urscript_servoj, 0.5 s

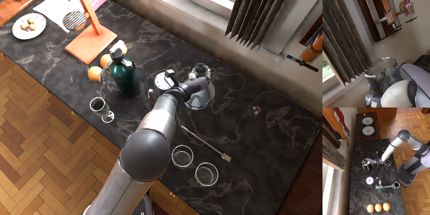R joints 149 34 -19 103 27 51 48, 544 -520 191, 92 -24 -30, -25 -97 1, 1, tips 12 33 102, 18 52 103, 4 42 104, -10 51 99. Torso joints 778. Camera 137 -369 830, 40 1 -92, -13 -99 -6
servoj([2.5920, 0.5879, -0.3352, 1.8062, 0.4686, 0.8846, 0.8449])
rq_move(252)
set_thumb([0.012, 0.033, 0.102])
set_index([0.018, 0.052, 0.103])
set_middle([0.004, 0.042, 0.104])
set_ring([-0.010, 0.051, 0.099])
set_torso([0.778])

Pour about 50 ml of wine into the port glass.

servoj([2.4680, 0.6711, -0.2860, 1.7611, 0.3697, 0.9706, 0.9343])
rq_move(255)
set_thumb([0.014, 0.052, 0.094])
set_index([0.018, 0.047, 0.102])
set_middle([0.004, 0.038, 0.102])
set_ring([-0.010, 0.046, 0.097])
